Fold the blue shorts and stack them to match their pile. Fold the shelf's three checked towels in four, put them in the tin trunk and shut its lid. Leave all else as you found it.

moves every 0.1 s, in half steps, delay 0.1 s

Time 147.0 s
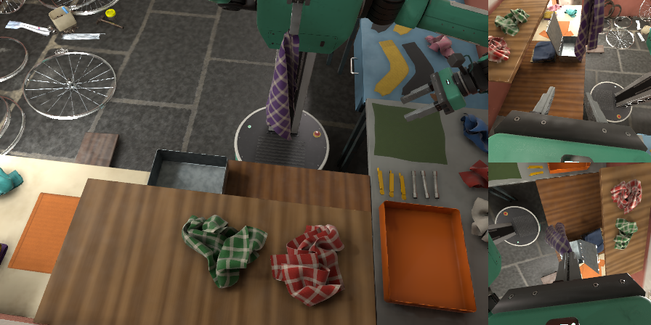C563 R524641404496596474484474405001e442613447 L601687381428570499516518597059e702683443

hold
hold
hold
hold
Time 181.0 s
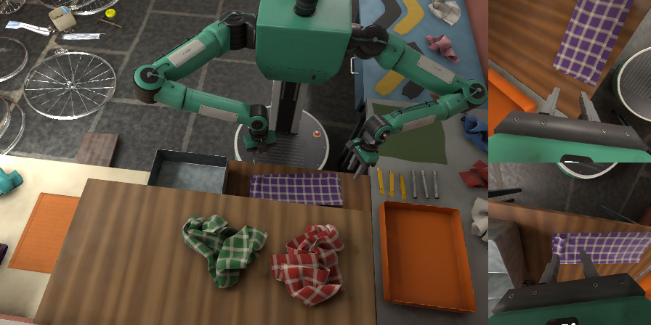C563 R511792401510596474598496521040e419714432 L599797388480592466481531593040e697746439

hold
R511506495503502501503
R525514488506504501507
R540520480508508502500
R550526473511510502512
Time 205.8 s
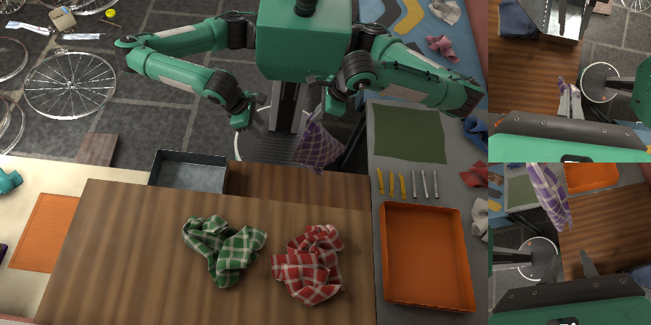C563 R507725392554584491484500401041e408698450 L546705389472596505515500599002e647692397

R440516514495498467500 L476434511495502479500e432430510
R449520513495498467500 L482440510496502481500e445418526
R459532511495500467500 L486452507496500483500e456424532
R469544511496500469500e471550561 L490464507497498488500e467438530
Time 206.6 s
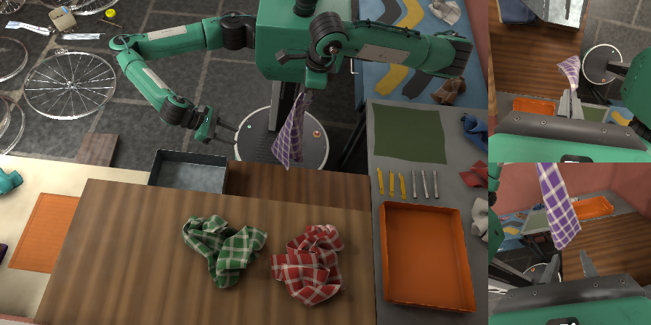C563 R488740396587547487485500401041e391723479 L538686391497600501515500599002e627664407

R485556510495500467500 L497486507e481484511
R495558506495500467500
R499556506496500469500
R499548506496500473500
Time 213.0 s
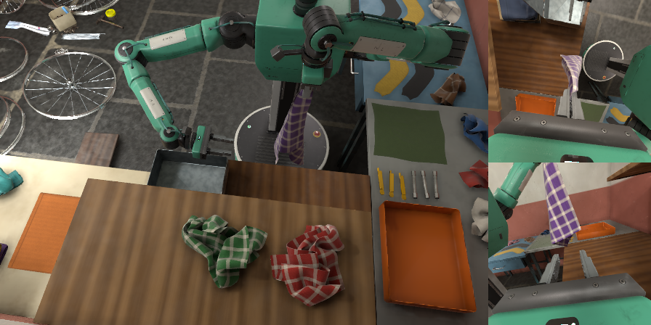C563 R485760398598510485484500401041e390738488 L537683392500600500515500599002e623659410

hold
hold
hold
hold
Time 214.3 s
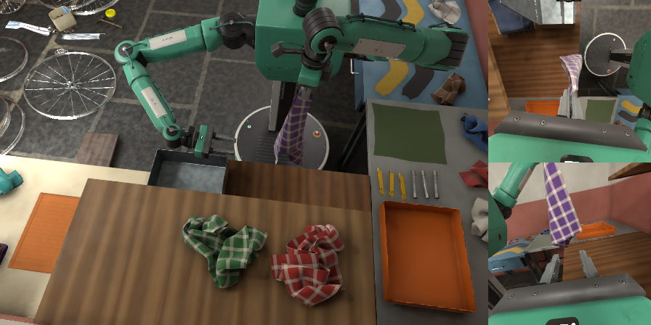C563 R487759398598512485484500401041e390738487 L537684390500600500536500593002e623659410

R517492503501500502500 L502498496500532500500
R517494500501500502500 L501500494500532500500e493508493
R518494498501500504500 L503500493498532501500e494498499
R517494500 L501498494498532501500
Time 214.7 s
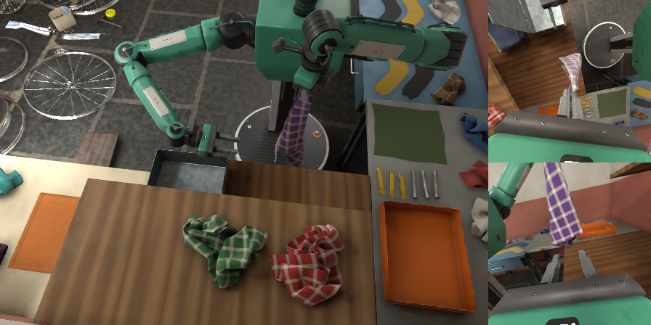C563 R490758398598514485484500401038e390738486 L537684388500600500557500582002e622659410

R517492503499500503500 L502496496500532500500e494506495
R516494502499500503500 L501498494500532500500e493498500
R517494500499500503500 L503498493500530500500e495492506
R518494502 L503498493498530501500
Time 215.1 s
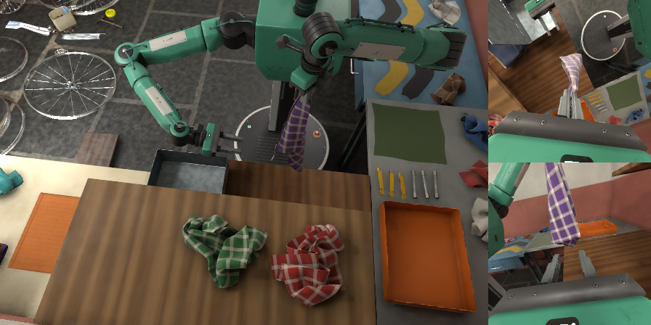C563 R494757398598516485485500401038e390737484 L537683386500600500575500567002e621659410

R518494502501500504500 L504498495498532501500
R516494499 L503498493500532500500e493508493
R514494500501500502497e503492486 L501500494500532500500e493498500
R516494502501500502497 L501498494500530500500
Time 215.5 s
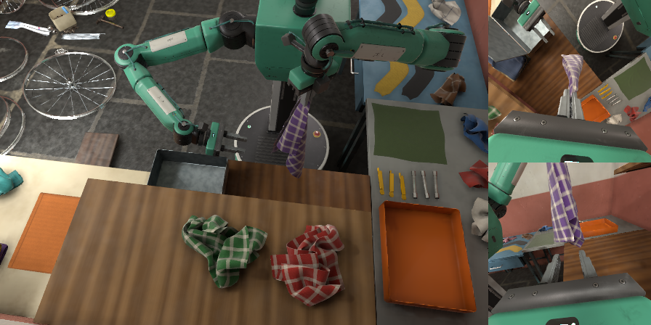C563 R497756398597518485485500401038e391737482 L537683385500600500588500547002e621660409

R517492503499500503500 L502498496500530500500
R518494502501500504500 L503500493500532500500e493500500
R517494500 L503498493497532499500e494488509
R517492500499500503500 L502496496498532501500
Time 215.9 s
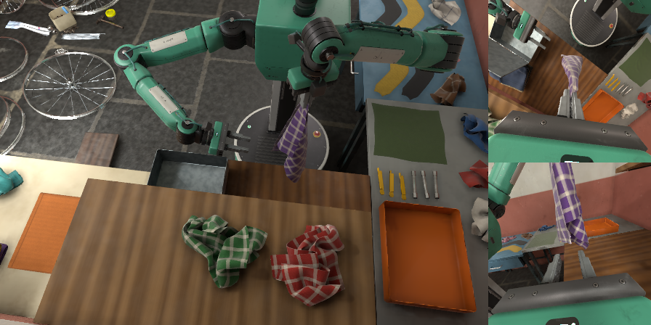C563 R500755398597520485485500401035e391735479 L536684383500600500597500526002e620660409

R517494503499500503500 L501498497500532500500e493506493
R517494500 L503500493500532500500
R514494500499500503500 L503498493500530500500e493502500
R516494502501500504500 L501498494500528500500
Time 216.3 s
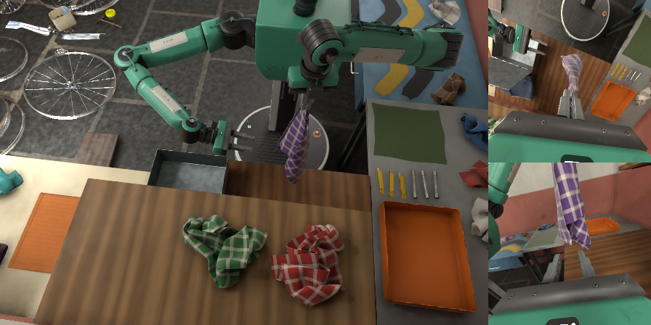C563 R503754397596522485485500401035e392735477 L536683381500600500600500502002e619659409

R514494503 L501498497498524501500
R511494502 L502498499498518501500
R508496502 L504498499500514500500
hold
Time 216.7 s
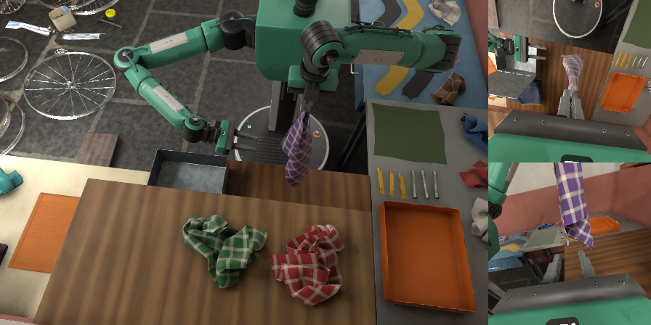C563 R505753397596523485485500401035e392734475 L536683380500600500599500484002e619660408

hold
hold
hold
hold
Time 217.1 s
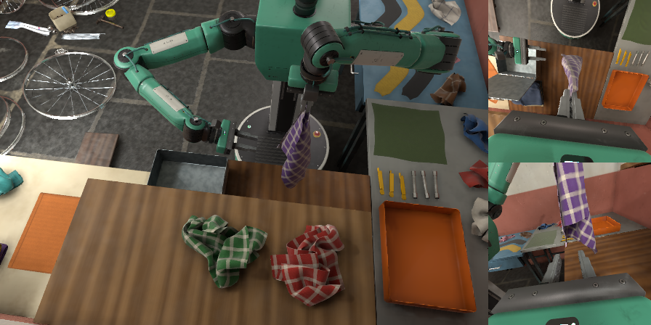C563 R506753397596523485485500401035e392734475 L536683380500600500598500481002e618661408

L503498501
hold
hold
hold
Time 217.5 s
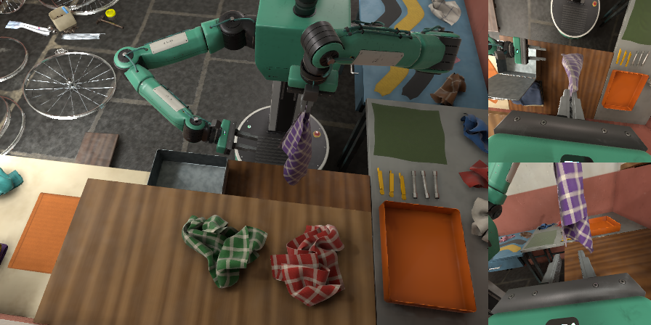C563 R506753397596523485485500401035e392734475 L536683380500600500598500481002e618661408

hold
hold
hold
hold
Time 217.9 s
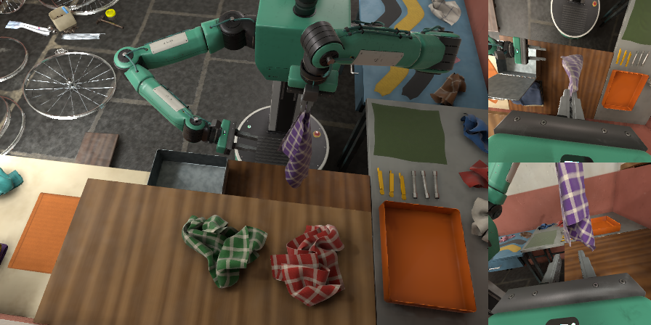C563 R506753397596523485485500401035e392734475 L536683380500600500598500481002e618661408

hold
hold
hold
hold
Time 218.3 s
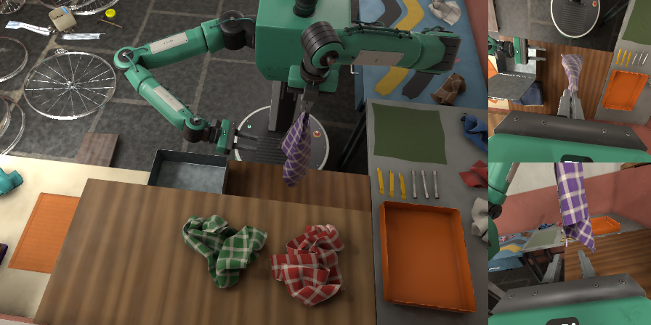C563 R506753397596523485485500401035e392734475 L536683380500600500598500481002e618661408

hold
hold
hold
hold
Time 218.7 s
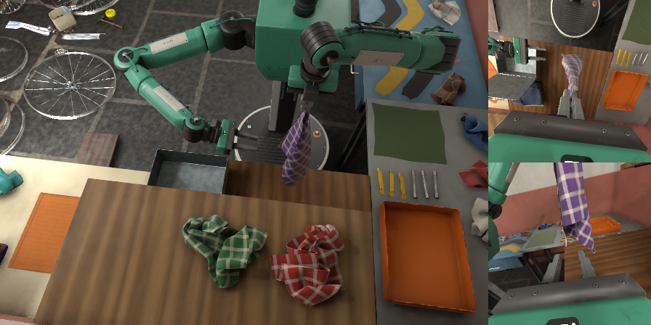C563 R506753397596523485485500401035e392734475 L536683380500600500598500481002e618661408

hold
hold
hold
hold
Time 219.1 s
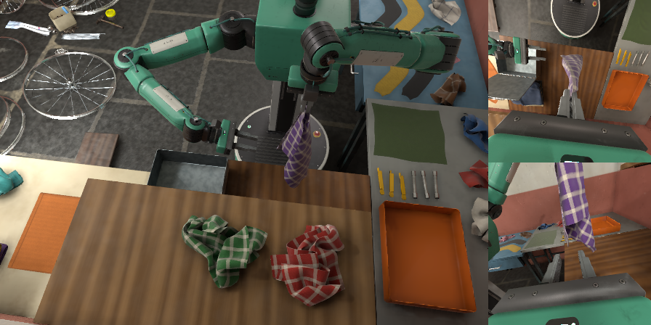C563 R506753397596523485485500401035e392734475 L536683380500600500598500481002e618661408

hold
hold
hold
hold
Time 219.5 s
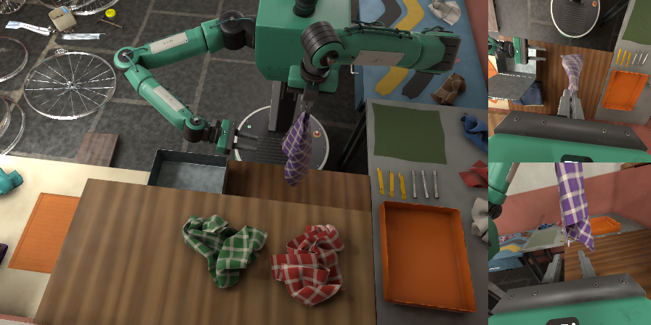C563 R506753397596523485485500401035e392734475 L536683380500600500598500481002e618661408

hold
hold
hold
hold
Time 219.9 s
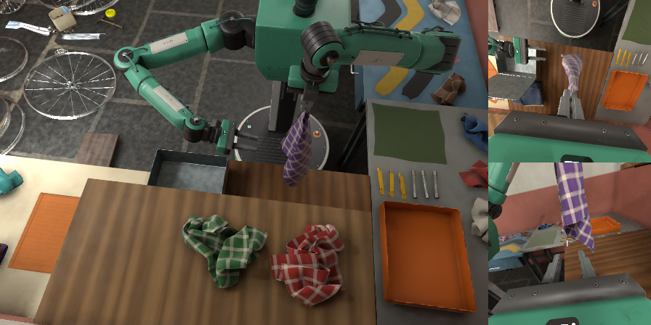C563 R506753397596523485485500401035e392734475 L536683380500600500598500481002e618661408

hold
hold
R516500502
R528502502
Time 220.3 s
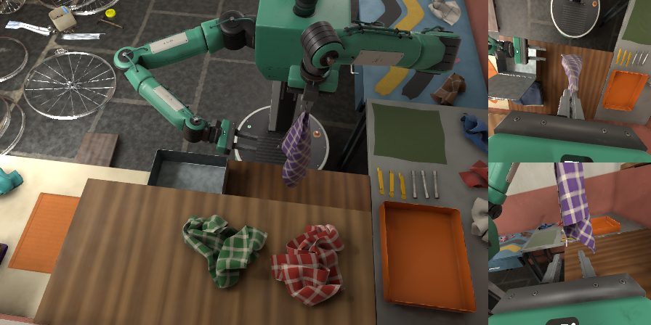C563 R506753397596523485485500401035e392734475 L536683380500600500598500481002e618661408

R543504502
R552506501
R557508502
R558506504
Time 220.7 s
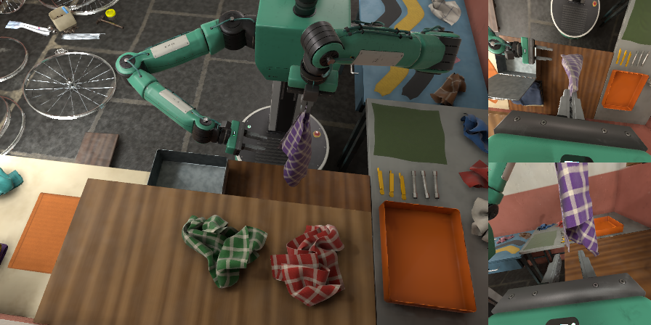C563 R515755397596523485485500401035e394735469 L536683380500600500598500481002e618661408

R556508501
R554510497
R551510497e523496455
R544508497e524490457
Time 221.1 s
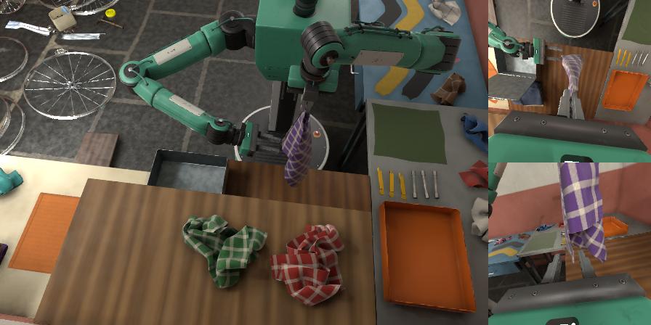C563 R527757397596523485485500401035e399736460 L536683380500600500598500481002e618661408

R534506496e516498470
R523504499e513504479
Re508504490
R504500502
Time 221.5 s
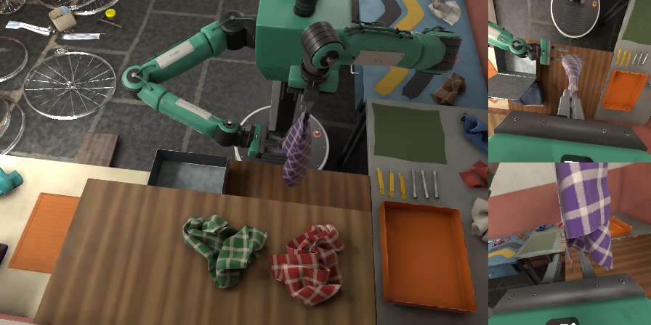C563 R533758396596523485485500401035e402735453 L536683380500600500598500481002e618660408

hold
R502498503499500503465
hold
R504498502500500500500
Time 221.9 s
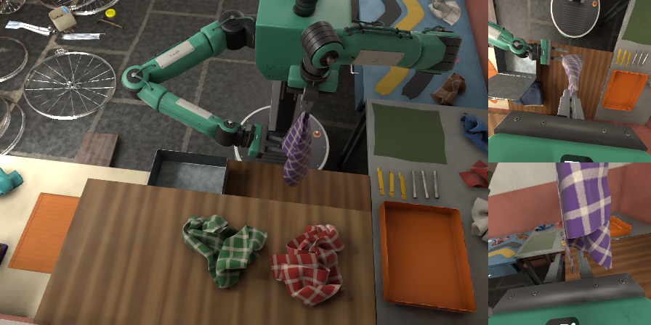C563 R533758396596524485485500401018e402735453 L536683380500600500598500481002e618660408

hold
hold
R501498502
hold
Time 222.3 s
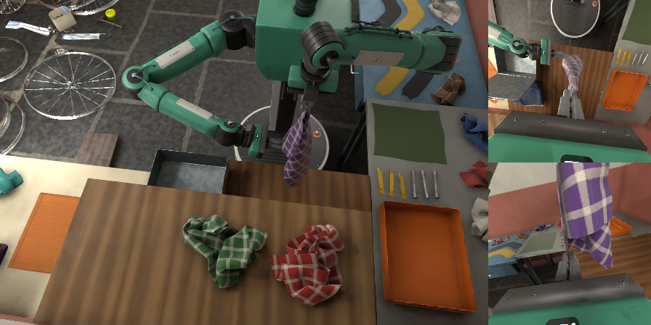C563 R533758396596524485485500401002e402735453 L536683380500600500598500481002e618660408

hold
hold
hold
hold
hold
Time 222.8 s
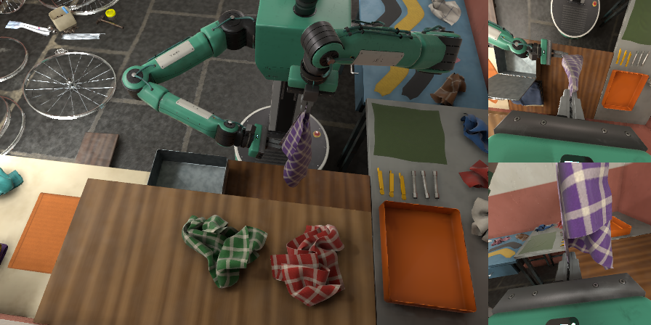C563 R533758396596524485485500401002e402735453 L536683380500600500598500481002e618660408

hold
R501498502 L505500504
R498498504499500503500 L509502506500494500500
R492498506501500504500 L514504510500486500500e512496507
R484498508500500507500 L521506513500478500500
R479498512501500509500 L526508516498472501500
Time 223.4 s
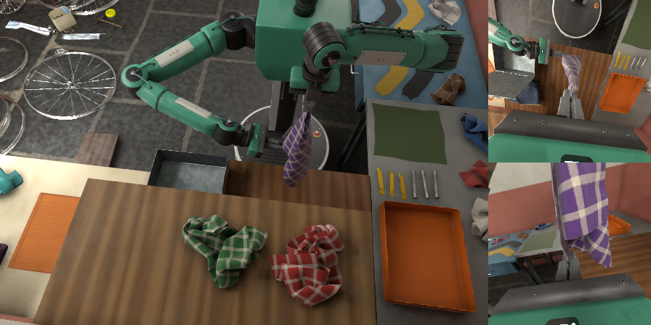C563 R531758396595526485485500401002e402734454 L538685381501600500599499488002e620660409

R478496510502500511500 L530510519500470500500
R478498510502500511500 L531510517500468500500
R478500510502500511500 L530510516501468502500e531496510
R479498512501500509500 L528510517501468502500e531494513
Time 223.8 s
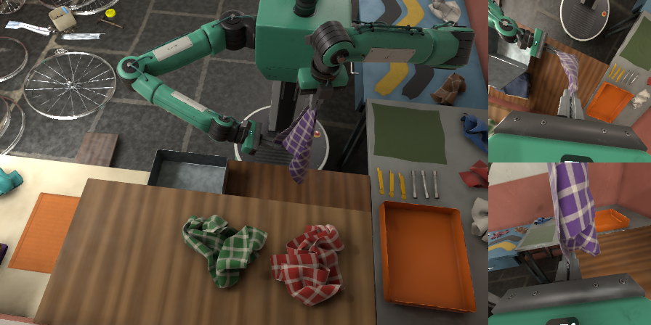C563 R526758398593533485484500401002e399728457 L543687384500600499599500511002e627659410

R477496513500500510500 L528510517500468500500e528494512
R476496511501500512500 L528510517500468500500
R479496515502498513500 L530516519502468499500
R480496516504498517500 L532522519503468501500
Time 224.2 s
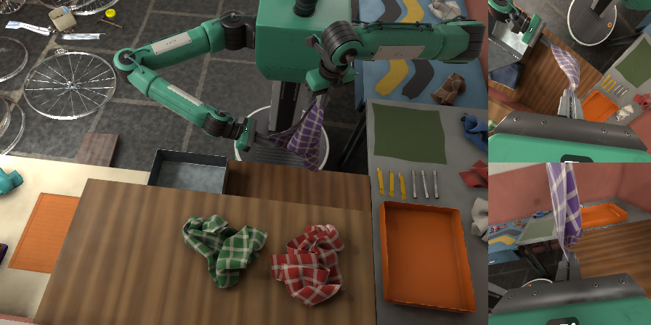C563 R521758400591540486484500401002e397723461 L549690387500600500594500535002e634658413

R481494518504500519500 L533526521502470503500
R482492520502500521500 L535526522502468503500e542504515
R483492521501500519500 L535526522504468502500e540504516
R482492520502500518500 L532526522504470502500e538506513
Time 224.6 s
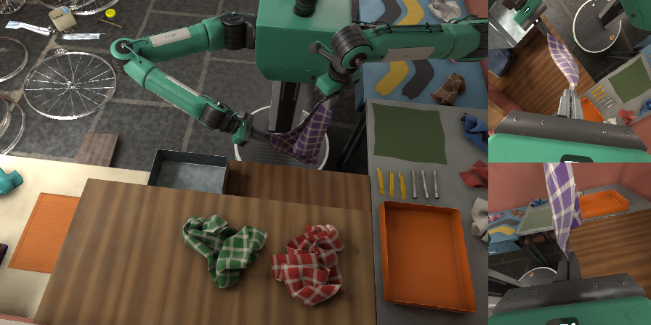C563 R516757404584552487485500401002e396715465 L556696391498600501583501556002e643659416

R479492519504500519500 L531528520504470502500e540510512
R479492519504500519500 L531528520502468503500e539510515
R482492520504500519500 L533528521502468503500e540510516
R482492520504500519500 L533526521502468503500e538510517
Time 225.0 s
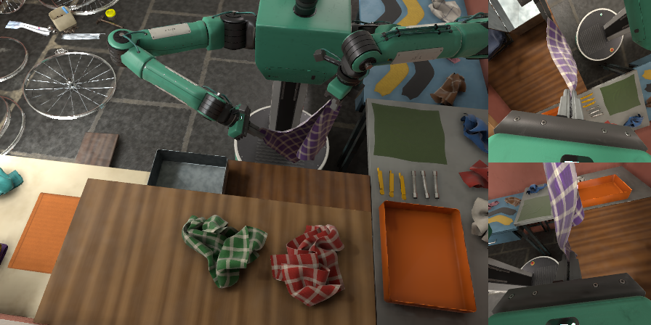C563 R512756408576563488485500401002e396708468 L562702395496600503568501573002e652660419

R480492521502500521500 L533526521504468502500e537510516
R480492521501500519500 L532530522505470504500e537512516
R483484521500500522500 L527538522502474506500
R490476524499502527500 L527546525497478507500
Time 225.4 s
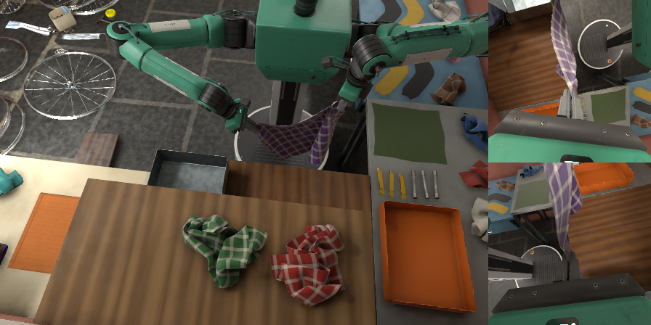C563 R507754412566574489484499401002e396703471 L569709399492600504550500587002e661662424

R494470526498502528500 L528550527496480508500
R494468526498502528500e519444499 L530554526494482509500
R491468526498502528500 L527554525494482509500
R491468526496502529500 L525554526496482508500e542526522
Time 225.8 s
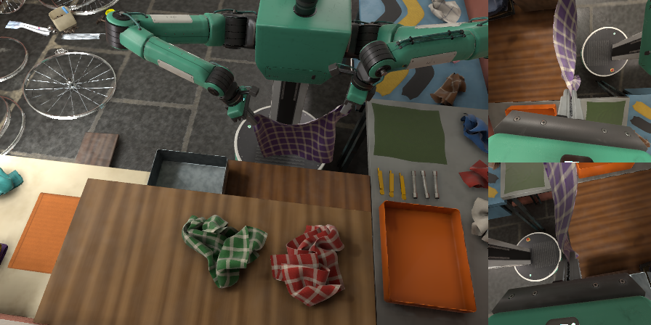C563 R505748417549586487484495402002e398693472 L575720404486599499536506593002e671668427

R491468526496502529500 L525554526496482508500e540526523
R491468526498502528500 L524552525496482508500e542530522
R492472524498500526500 L523546523496484508500e537532518
R492474520499500523500 L521542520496486508500e531530517
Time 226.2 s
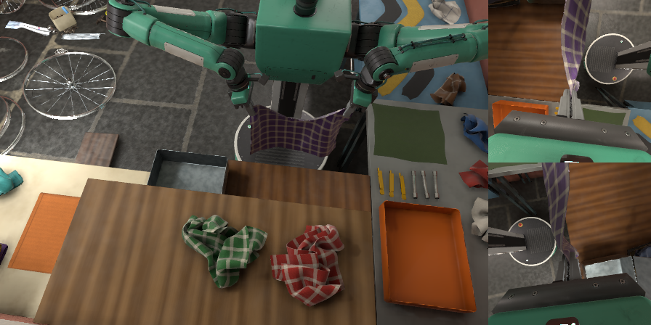C563 R503742422530594484484489402002e403681472 L580732410480598493523511597002e680674432

R493480514498502518500 L516532516496488505500
R496486512498502511500 L511520512498492504500
R497492507499500506500 L505508507
R498496504
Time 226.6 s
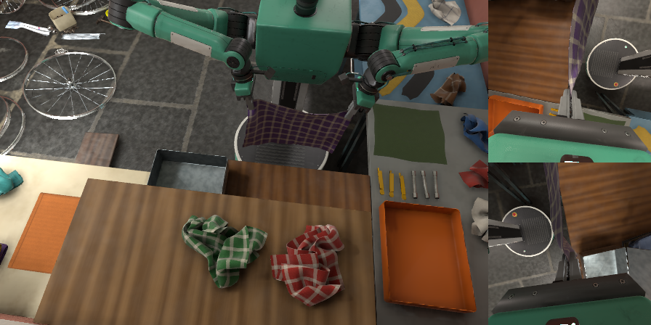C563 R502738425519597483485486402002e407674472 L583738412477597490516514598002e686679436

hold
hold
hold
hold
